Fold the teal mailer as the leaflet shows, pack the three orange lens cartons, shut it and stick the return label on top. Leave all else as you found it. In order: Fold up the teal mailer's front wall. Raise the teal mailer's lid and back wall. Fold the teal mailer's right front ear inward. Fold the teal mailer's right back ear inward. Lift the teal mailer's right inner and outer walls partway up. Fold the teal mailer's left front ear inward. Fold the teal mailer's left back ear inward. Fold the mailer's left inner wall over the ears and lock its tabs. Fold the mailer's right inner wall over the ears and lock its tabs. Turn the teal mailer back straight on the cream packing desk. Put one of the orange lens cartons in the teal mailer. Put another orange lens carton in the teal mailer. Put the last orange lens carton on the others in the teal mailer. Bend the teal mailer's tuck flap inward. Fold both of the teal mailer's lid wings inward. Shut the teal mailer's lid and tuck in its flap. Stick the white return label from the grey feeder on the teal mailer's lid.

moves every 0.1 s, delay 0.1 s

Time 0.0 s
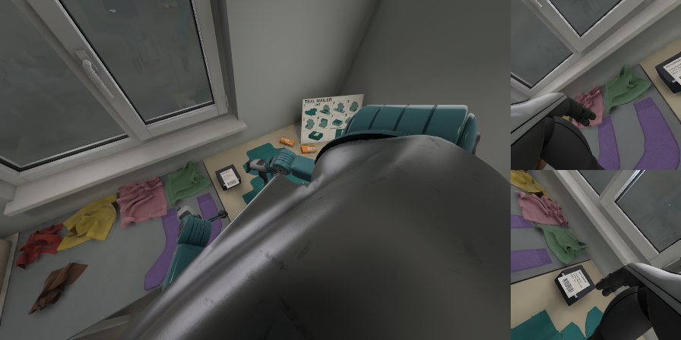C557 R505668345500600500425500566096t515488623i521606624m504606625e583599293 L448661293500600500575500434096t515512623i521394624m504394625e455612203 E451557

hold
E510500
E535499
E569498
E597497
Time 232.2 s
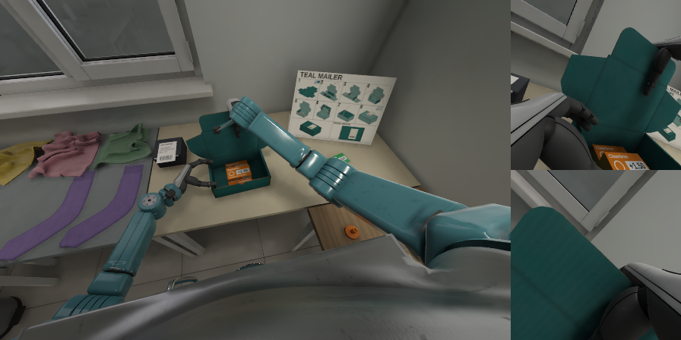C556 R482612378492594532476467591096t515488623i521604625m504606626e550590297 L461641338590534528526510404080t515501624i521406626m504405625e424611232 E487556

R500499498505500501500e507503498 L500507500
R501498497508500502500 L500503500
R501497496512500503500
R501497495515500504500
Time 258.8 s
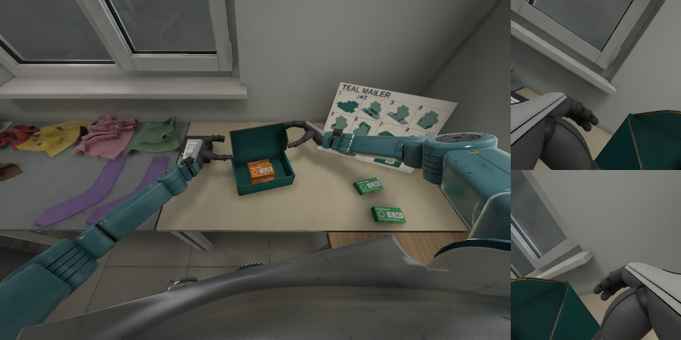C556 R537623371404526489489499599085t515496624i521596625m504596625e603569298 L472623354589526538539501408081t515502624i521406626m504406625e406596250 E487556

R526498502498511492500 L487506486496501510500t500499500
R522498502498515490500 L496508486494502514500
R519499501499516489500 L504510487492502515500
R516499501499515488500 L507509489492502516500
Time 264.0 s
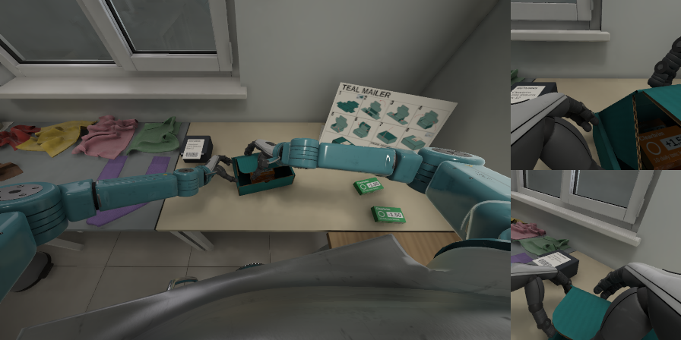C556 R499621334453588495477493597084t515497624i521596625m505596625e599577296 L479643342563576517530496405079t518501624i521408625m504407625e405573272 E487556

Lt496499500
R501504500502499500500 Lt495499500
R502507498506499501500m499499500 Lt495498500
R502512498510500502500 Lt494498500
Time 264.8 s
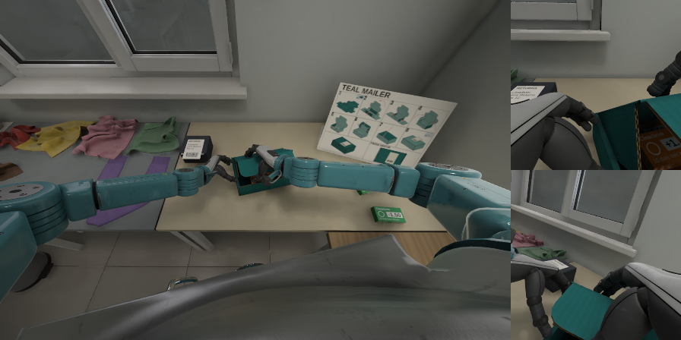C556 R499626334449585511477473593085t515496624i521596625m504597625e601584290 L479643342563576516530496405081t517502624i521406625m504406625e405573272 E487556

R497519514t500502501 Lt493497500
R498518515499500499500 Lt492497500
R500517515494500498500m499496501
R502515513490501498500t500505501m499495501
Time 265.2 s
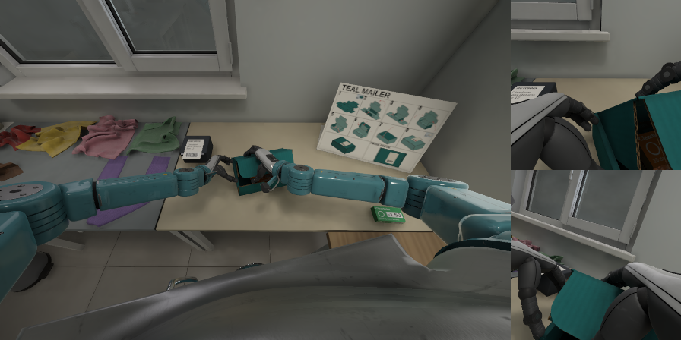C556 R498632339447583518477465591089t515494624i521597625m504599625e598588287 L479643342563576516530496405081t516501624i521406625m504406625e405573272 E487556

R505514510489501497500m499493501 Lt492497499
R506517507489501497500t500507501i499495501m500496501
R506520506488500496500t500510502i499492502m499494501
R504519502487500497500t501513502i499489502m498491501 Lt497500500
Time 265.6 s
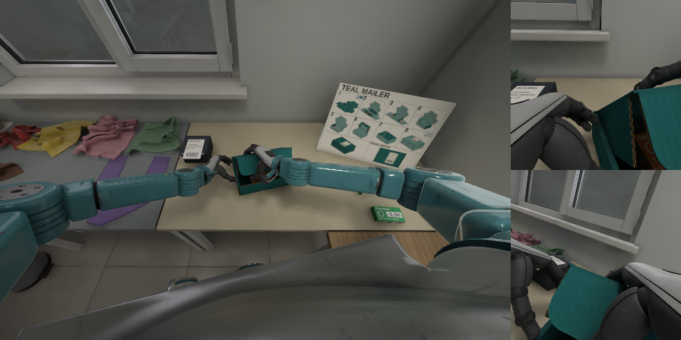C556 R498635342449585510476475594093t514494624i523600624m506605624e596585292 L479644342562576517531496405078t510499624i522405625m504406625e405574272 E487556

R504518500486501496500t501516502i498486502 Lt504502500
R503515499488500496500t501517502i498486502m497489502 Lt506502501i499499500
R504516498
Rt502519501i497483502m497487502e497495507
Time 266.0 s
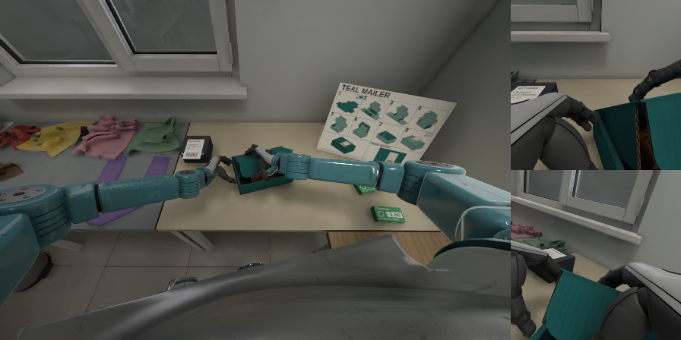C556 R498636342450586503476483595087t514500625i524599625m507605623e596583294 L479644342562577518531498405079t513500624i522406625m504406625e405574272 E487556

Rt502521500i498484501m497487502 Lt503501500
Rt501512500i499493500m497492501
Rt501503500i499498500m497495501 Lt504501500
Rt501494500i499503500m497497502 Li499499500
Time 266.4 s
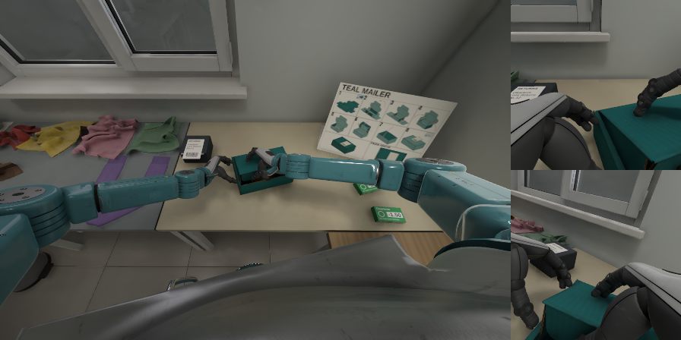C556 R499638341451587500475486596068t514511626i522588626m507599624e596582295 L479644342562577518531498405080t513501624i522406626m504406625e405574272 E487556

Rt501494500 L501500500
Rt501497499i499503499m497497501 L500495500499498500500t504500500
Rt501501500 L501492501499497500500
R501506502497501499500t501507501i500499500m497495501 L503495502t502500500
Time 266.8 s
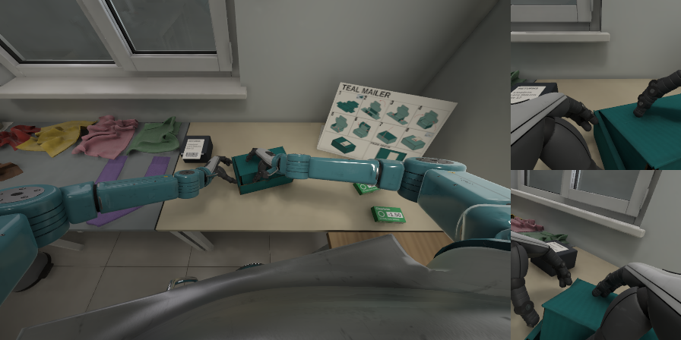C556 R499638341451587499475487596082t514499625i521591626m507601625e596582295 L479642342561577519532497405080t516501624i521405626m504406625e404573272 E487556

Rt501506501i500499500 L504502502t499500500
Rt501505500 L503507501t498500500
Rt501504500i500501500 L501508501
Rt501503500
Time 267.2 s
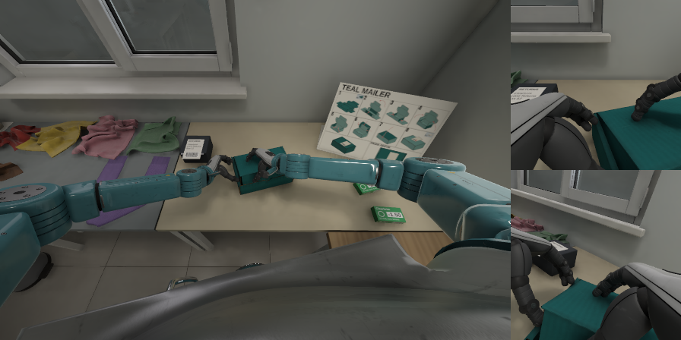C556 R499638341451587499475487596082t514499625i521590626m507601625e596582295 L480643342561577519533497406081t517501624i521405626m504406625e406574272 E487556

Rt501502501i500502500 Lt497499500
Rm498496501 Lt496499500
Rt501501500 Lt495498500
Rt501504500i500499500m498496501 Lt494498500
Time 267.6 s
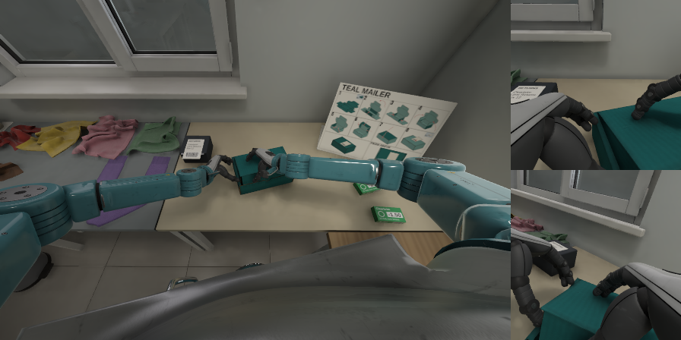C556 R499638341451587499475487596083t514498625i521592626m507601625e596582295 L480643342562576518533496406081t518502624i521405626m504406625e406574272 E487556

R501505501t501508501i500497501m497495501
R502505497496500499500t501506501i500498500 Lt493498500
R504504493494499498500t501504501i501500500
R504504487495499498500
R502503482t500502500i500502500 Lt493497500
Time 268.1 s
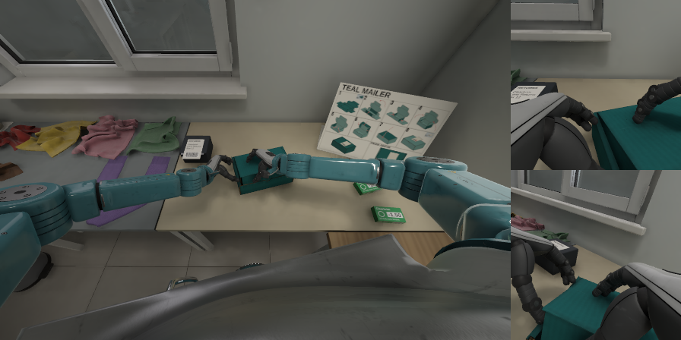C556 R500638340452588497475490596079t515502625i521590626m506603625e597581295 L480643342562576518533496406082t517502624i521405626m504406625e406574272 E487556

R501502479t500495499i500506499 Lt492496500i501500500
R501502480497500499500t500494499m499493500 L500505499
R501502486496500499500 L499504499t492496500
Rm500494500
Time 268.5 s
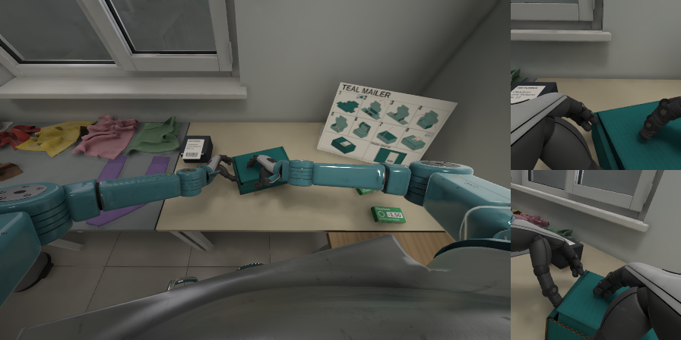C556 R500639332453588495474492596083t515500625i521595625m504599625e599583292 L480643342562576518533496406081t517502624i521405626m504406625e406574272 E487556

Lt493497500
Rm500495501
R500500500500500500500 L500500500500500500500
Rm499496501 Lt494496500
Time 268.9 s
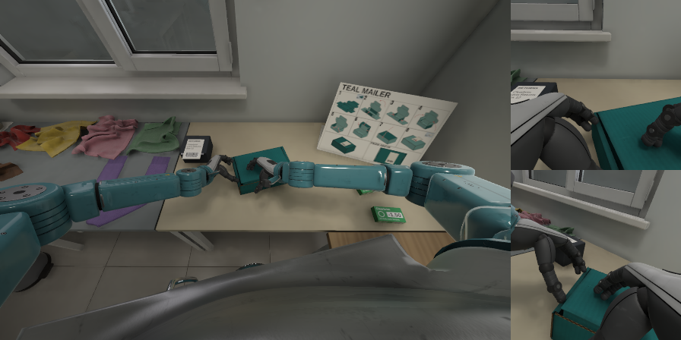C556 R500638330453588493474494596083t515497625i522597625m505595625e599582292 L480642342562576518533495406080t513500625i521405626m504406625e406573272 E487556

hold
Rm499499500 Lt502500500
Lt503501500
R501503498498500499500m499500500 L498497500t504501500
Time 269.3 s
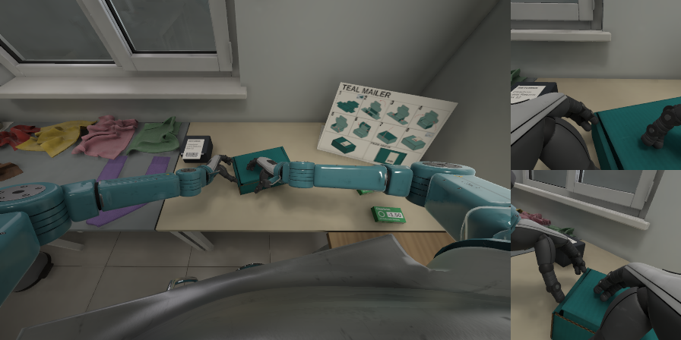C556 R500638330453588493474494596083t515497625i522597625m504594626e599582292 L480643342562576518533495406079t511499624i521405626m504406625e406574272 E487556

R503506493494500498500 L495490499501500501500t504501500
R503508491492500497500m499500500 L489482497502499504500
R502509493492500498500 L481476492503497509500
R500507497494500499500 L475474488504496514500e482477498
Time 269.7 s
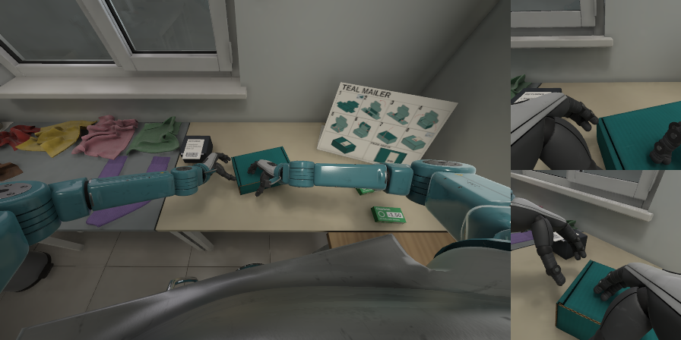C556 R501640327455588486474502597084t515497625i522597625m504596625e599581293 L475636340557580521535500406080t515500624i521405626m504406625e401569271 E487556

L472476487504496517500
R500500498499500499500m500499500 L474481488503496516500
R500491497501500500500 L480486491502497513500
R507482503503500500500m499498501 L488491494501498508500
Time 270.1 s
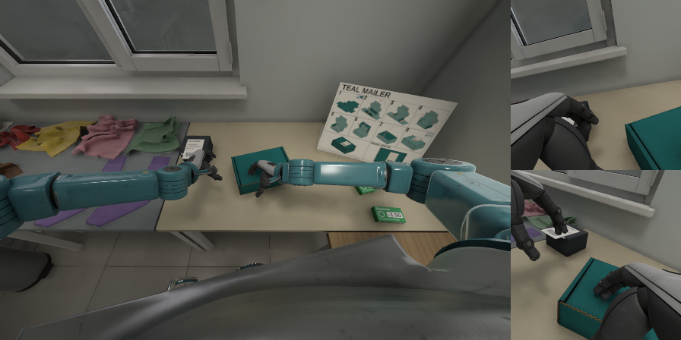C556 R502640326456588485474504597084t515497625i522597625m504596625e599581293 L465628336539588528539512408080t515500624i521405626m504406625e396563270 E487556

R518478513504501499500m500500501 L495496497500499504500
R529481521504503498500m500501500
R537488526503504496500e521477498
R541491529503504495500
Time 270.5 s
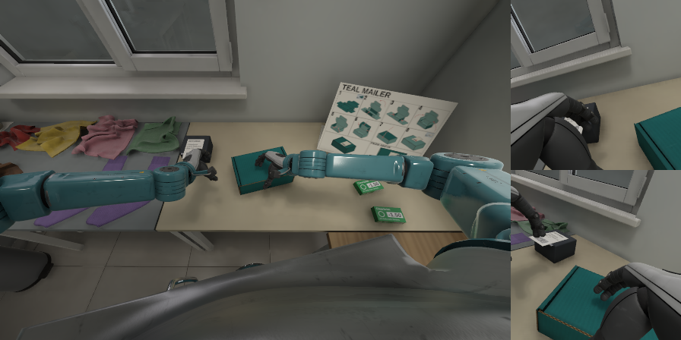C556 R510632332457590491477499597084t515497625i522597625m504596625e605576292 L463627335534590529539514409080t515500624i521405626m504406625e395561270 E487556

R542493530503504495500
R541493529503504496500
R542493529503504495500
R541492529504504495500
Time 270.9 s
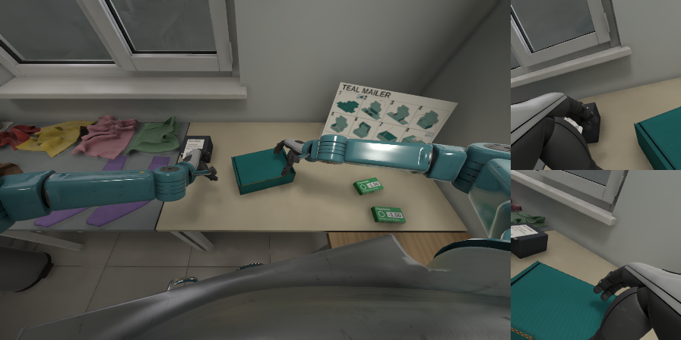C556 R530629347464593498483496598084t515497625i522597625m504596625e614566290 L463627335534590528539514409080t515500624i521405626m504406625e395561270 E487556

R541493529504504495500
R536494525503503496500
R527496519502502497500e506488499
R516497511501502498500
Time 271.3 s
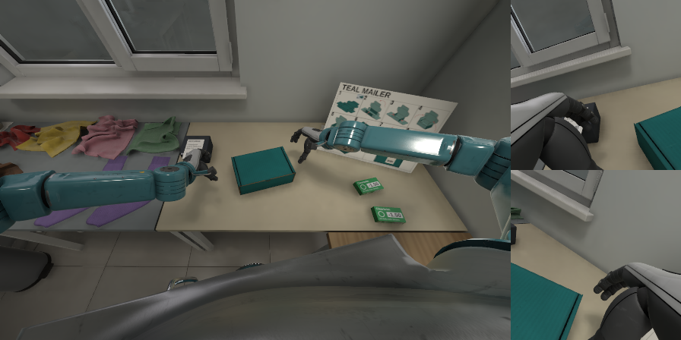C556 R544627356469595503487492599084t515497625i522597625m504596625e617562288 L463627335534590528539514409080t515500624i521405626m504406625e395561270 E487556

R507499505
R502500501
hold
hold
B500504495
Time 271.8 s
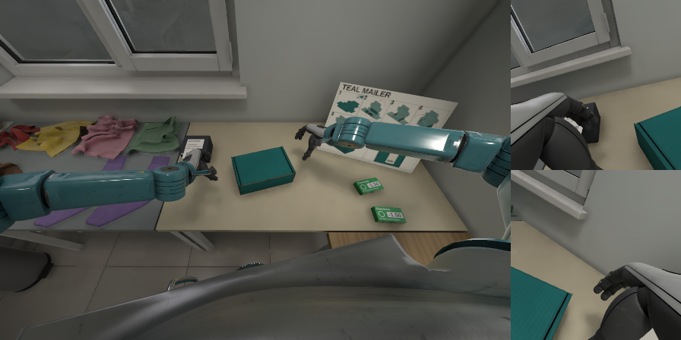C556 R547626358470595504488492599084t515497625i522597625m504596625e618559288 L463627335534590528539514409080t515500624i521405626m504406625e395561270 E487556

B500514481
B500528463
B501539450
B501544444
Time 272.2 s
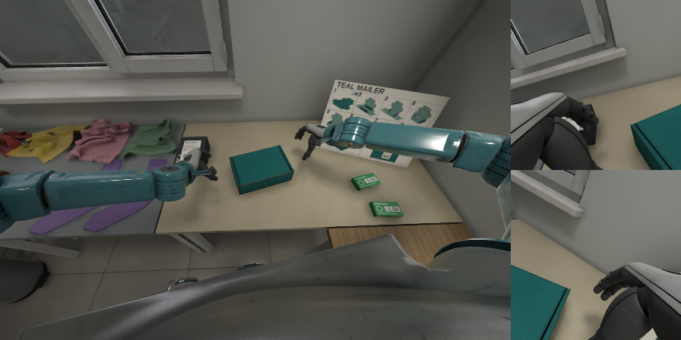C556 R547626358470595504488492599084t515497625i522597625m504596625e617559285 L463627335534590528539514409080t515500624i521405626m504406625e393561271 E487556

B501541447
B501531458
B501517476
hold
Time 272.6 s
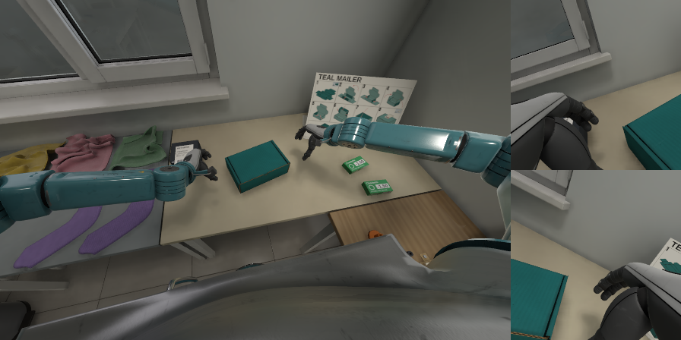C556 R547626359471595504488492599084t515497625i522597625m504596625e619560288 L463627335534590528539514409080t515500624i521405626m504406625e395561270 E487556

hold
hold
hold
hold
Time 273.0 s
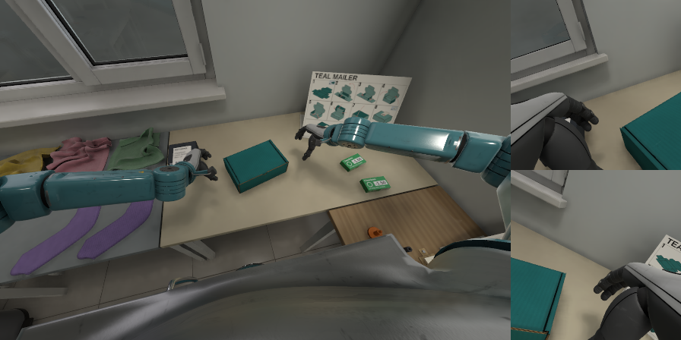C556 R547626358470595504488492599084t515497625i522597625m504596625e618560288 L463627335534590528539514409080t515500624i521405626m504406625e394561270 E487556

hold
hold
L495500498503500503500t500495500i500505500m500506500
L489500497506499506500t500489500i500511500m500511500
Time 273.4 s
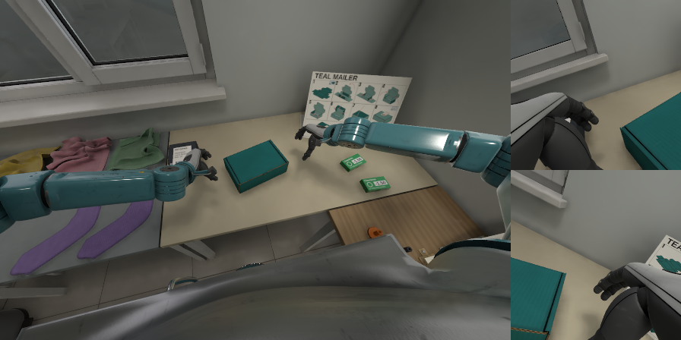C556 R547626358470595504488492599084t515497625i522597625m504596625e618559288 L463627335533590529539515409079t515500624i521406626m504406625e394561269 E487556

L483500495509499510500t500488500i500511500m500512500
L479500494512499512500t500489500i500511500m500512500
L477500493513499513500t500490500i500512500m500512500e494506491
L476500493514499513500t500490500i500512500m500512500e495505492
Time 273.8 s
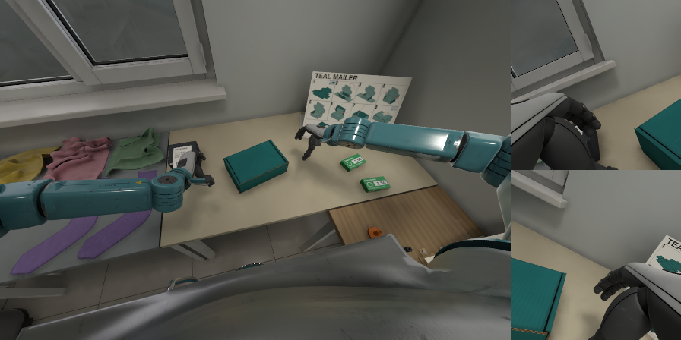C556 R547626358470595504488492599084t515497625i522597625m504596625e618559288 L456627334522589540537530412055t515488624i521418626m504419625e392563267 E487556

L477500493514499514500t500491500i500506500m500505500
L476500493513499514500t500497500i500505500m500504500
L476500494513499513500t500497500
L476502494513498513500t500498499i500503499
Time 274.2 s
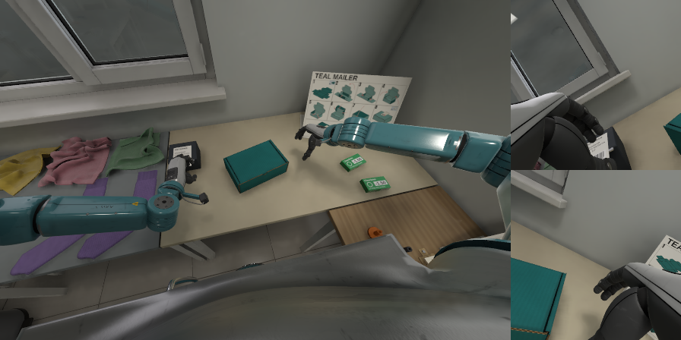C556 R547626358470595504488492599084t515497625i522597625m504596625e618560288 L445626331504582557530553421034t515478625i521429626m504429625e390566263 E487556

L476506496514498513500t501492498i499506498m500503499e500509494
L476511499513499513500t500499500i499500500m499500500
L478520506511499511500i500498501m500499500
L482530511509499509500
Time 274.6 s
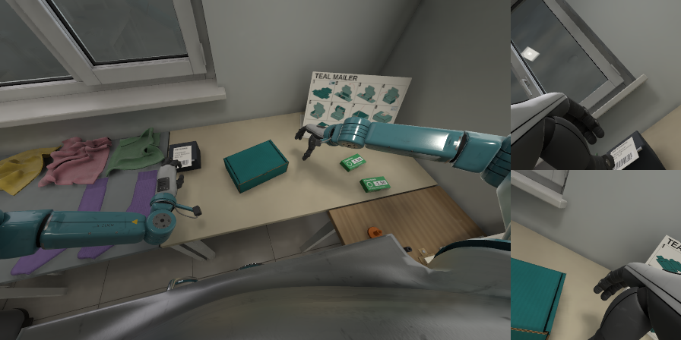C556 R547626358470595504488492599084t515497625i522597625m504596625e618560288 L433629331487567573518574435027t515474624i521433625m504432625e391572260 E487556

L488530513
L494524512502500502500e514512506
L498513507
hold
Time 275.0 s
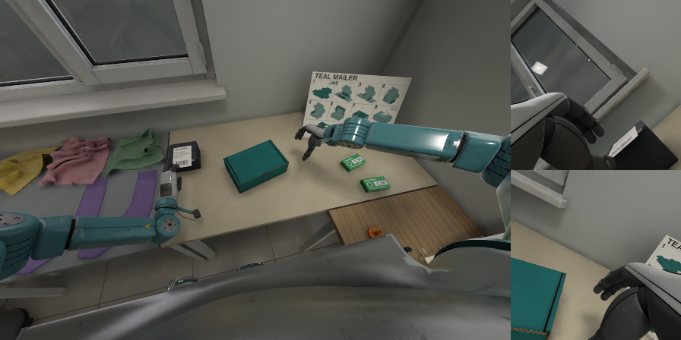C556 R547626358470595504488492599084t515497625i522597625m504596625e618560288 L429639336483561577513579440030t515476624i521431626m504431625e396578261 E487556

hold
hold
hold
L499503507t500499500i500501500m500501500
L498507513
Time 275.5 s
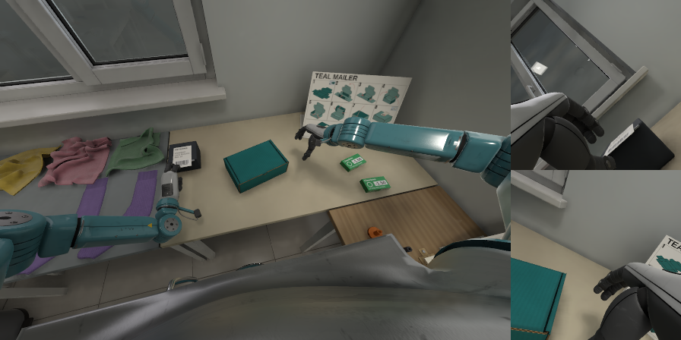C556 R547626358470595504488492599084t515497625i522597625m504596625e618560288 L429640336483561577513579440030t515476624i521431626m504431625e396578261 E487556

L498509517
L498508518
L497506517
L496504515
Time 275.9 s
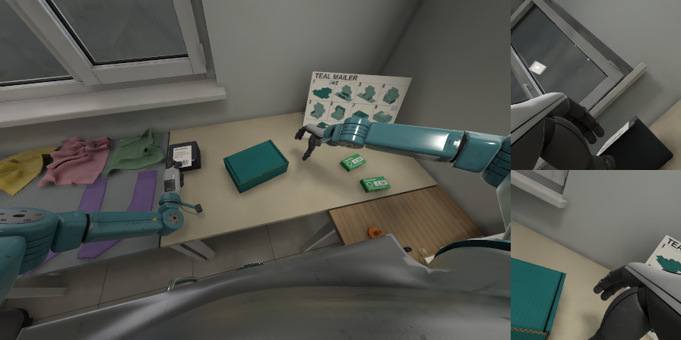C556 R547626358470595504488492599084t515497625i522597625m504596625e618560288 L428643342483561577513579440028t515475624i521432626m504431625e400579263 E487556

L497502514
L498501512
L498500507
hold
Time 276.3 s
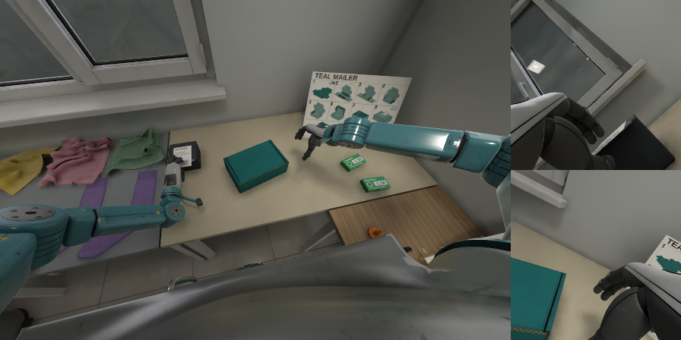C556 R547626358470595504488492599084t515497625i522597625m504596625e618560288 L426644349483561577513579440028t515475624i521432626m504431625e403580265 E487556

L500500500
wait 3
Lt500497500i500503500m500502500
Lt500495500i500506500m500505500
hold
Lt500496500i500506500m500505500
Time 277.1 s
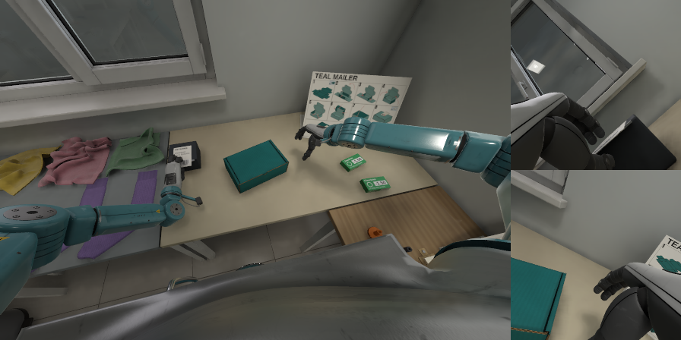C556 R547626358470595504488492599084t515497625i522597625m504596625e618560288 L426644349483561577513579440023t515472624i521435626m504434625e403580265 E487556

Lt500496500i500506500m500505500
Lt500496500i500506500m500505500
Lt500496500i500506500m500505500
Lt500496500i500506500m500505500
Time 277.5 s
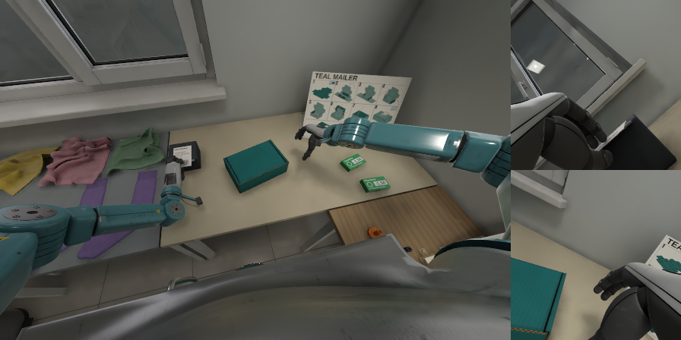C556 R547626358470595504488492599084t515497625i522597625m504596625e618560288 L426644349483561577513579440010t515467624i521443626m504441625e403580265 E487556

Lt500496500m500505500
Lt500495500i500501499m500505500
Lt500499500i500502499m500501500
Lt500493498i499507498m500502499
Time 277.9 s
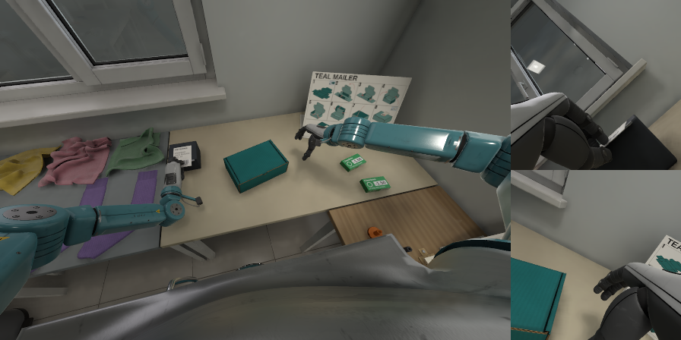C556 R547626358470595504488492599084t515497625i522597625m504596625e618560288 L426644349483561577513579440005t515465625i521445626m504445626e403580265 E487556

Lt501488495i499511496m500504497
Lt501484494i499513495m500506497
hold
hold
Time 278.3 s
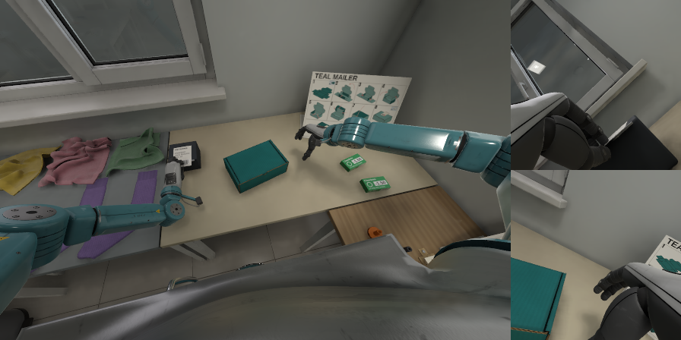C556 R547626358470595504488492599084t515497625i522597625m504596625e618560288 L426644349483561578513579441001t515462624i521447626m504445625e403580265 E487556

hold
hold
hold
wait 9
L500502500e500497503
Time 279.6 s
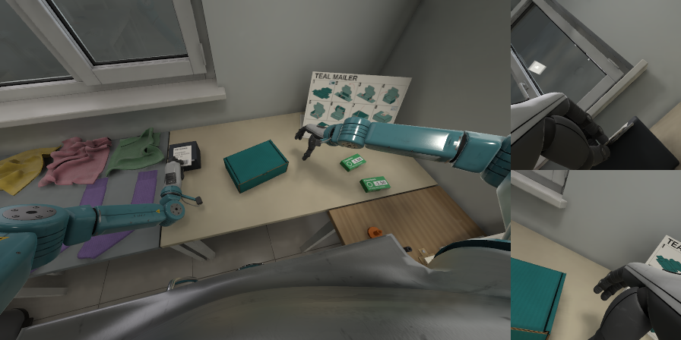C556 R547626358470595504488492599084t515497625i522597625m504596625e618560288 L426643349483560578513580441000t515461623i521447626m504446625e403580265 E487556

L500496499e496493503
L500488499
L501481497t501490496m501505497
L501475495t501490496i498513495
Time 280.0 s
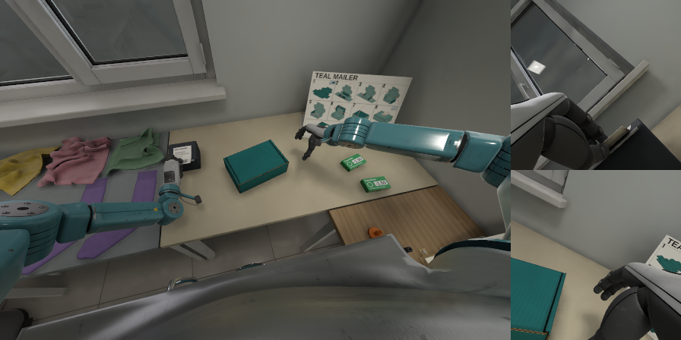C556 R547626358470595504488492599084t515497625i522597625m504596625e618559288 L426639348483561577513579440000t515459623i521449625m504447624e400576265 E487556

L501469495
L501466494e483478497
L502464492t502489496i500510496e483476497
L502464491e484478495
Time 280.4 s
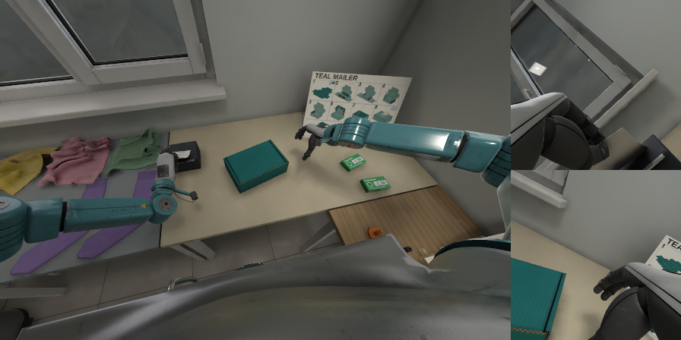C556 R547626358470595504488492599084t515497625i522597625m504596625e618560288 L427625346483561577513579440000t515460623i520450625m505448624e392568264 E487556

L502470493e486483495
L501478495500500500500
L500489498
L500495500
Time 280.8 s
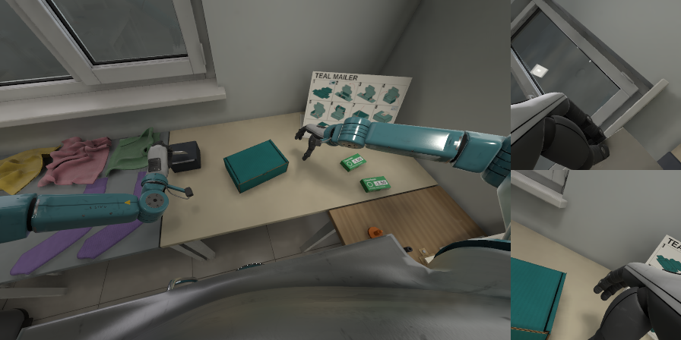C556 R547626358470595504488492599084t515497625i522597625m504596625e618559288 L427615343483562577513579440000t515460623i521450625m505448624e388562262 E487556

hold
hold
L500501500
hold
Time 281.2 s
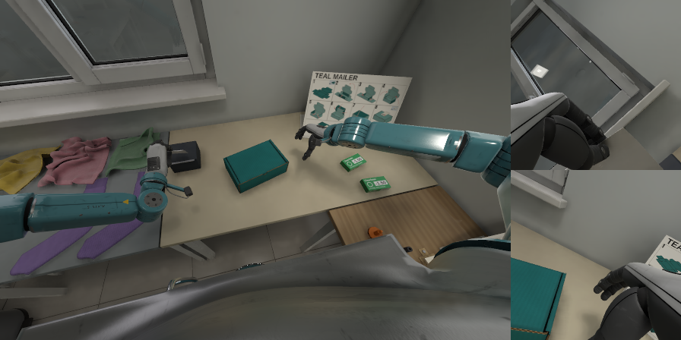C556 R547626358470595504488492599084t515497625i522597625m504596625e618559288 L427615343483561577513579440000t515460623i521450625m505448624e388562262 E487556

hold
hold
L501501500
hold
L500500500
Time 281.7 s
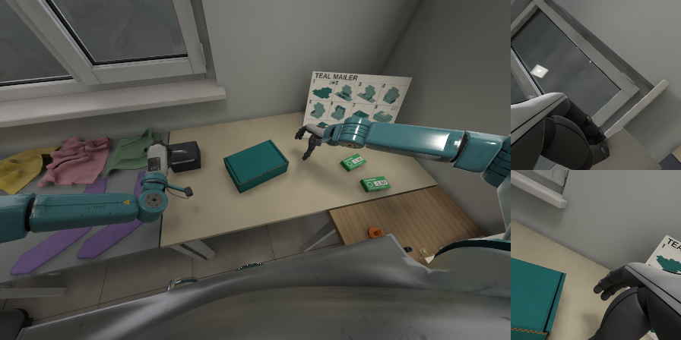C556 R547626358470595504488492599084t515497625i522597625m504596625e618559288 L428616343483561577513579440000t515460623i521450625m505448624e388563262 E487556

hold
hold
B502495497
B506484487
B512470474
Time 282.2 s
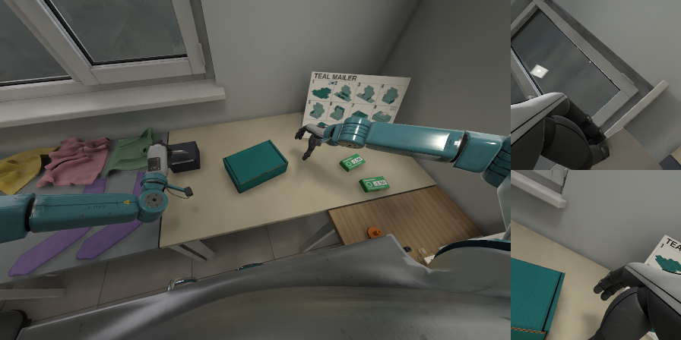C556 R547625359471596504488492599084t515497625i522597625m504596625e620559289 L428616343483561577514579440000t515460623i521450625m505448624e389563263 E487556

B515459465
B516456463
B514462469
B510475479
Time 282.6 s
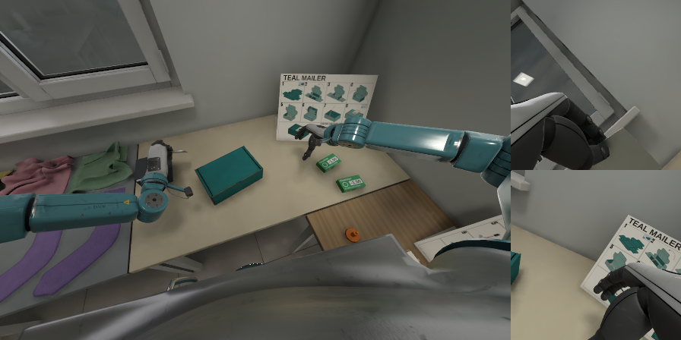C556 R547626358470595504488492599084t515497625i522597625m504596625e617559287 L427615343483561577513579440000t515460623i521450625m505448624e387563262 E487556

hold
hold
hold
hold
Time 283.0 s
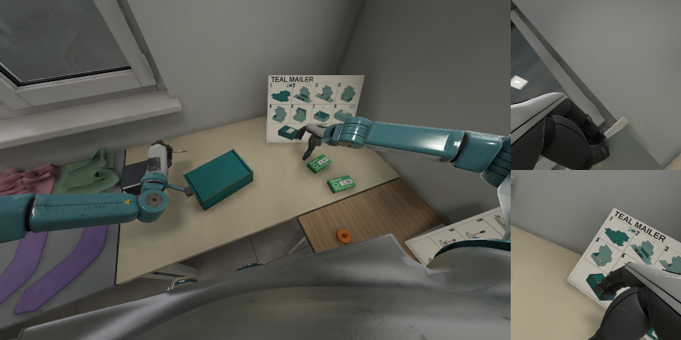C556 R547626358470595504488492599084t515497625i522597625m504596625e619559288 L428615343483561577513579440000t515460623i521450625m505448624e389563263 E487556

hold
hold
hold
hold
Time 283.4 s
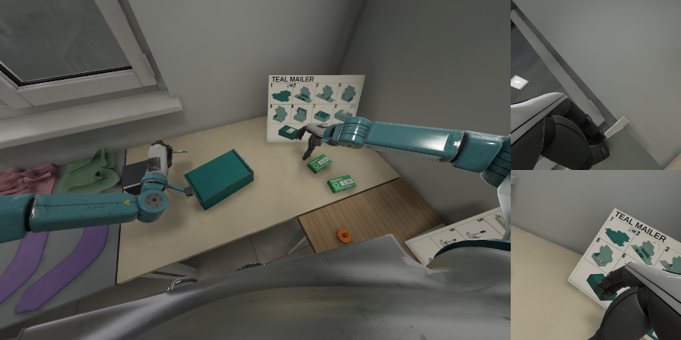C556 R547626358470595504488492599084t515497625i522597625m504596625e618559288 L428615343483561577513579440000t515460623i521450625m505448624e388563262 E487556

hold
hold
R490501502500499503500 L513500500500497500500
R478501504501497505500 L527501499500493500500
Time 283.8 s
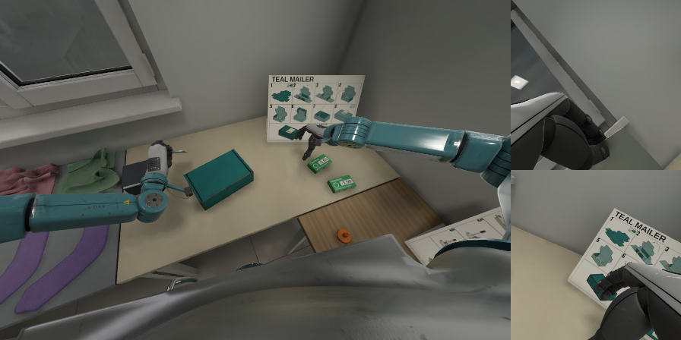C556 R546626359469595504488492599084t515497625i522597625m504596625e618560288 L429615343482561577514579440000t515460623i521450625m505448624e390564263 E487556

R468503506502495508500 L543502499500490500500e536521525
R462503507502494510500 L553502500500487500500e549524529
R459503507502494511500 L559501499500486500500e560527528
R459502508502495510500 L559501499500485500500
